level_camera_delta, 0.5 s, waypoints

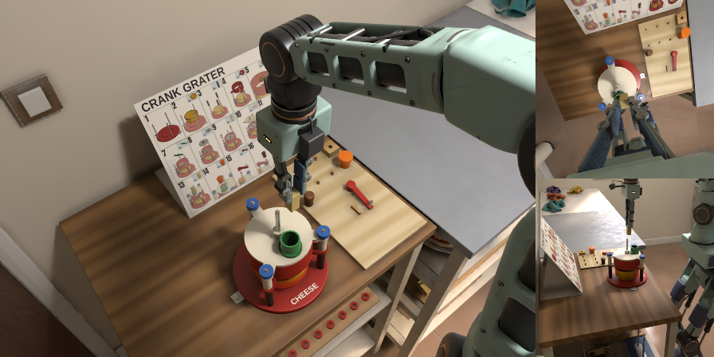R 13 600 478, -1 100 2, 80 0 61, 19. Base. Camera 889, -4 77 64, 100 5 0

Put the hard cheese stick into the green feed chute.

R495538468499501499497 B500500500
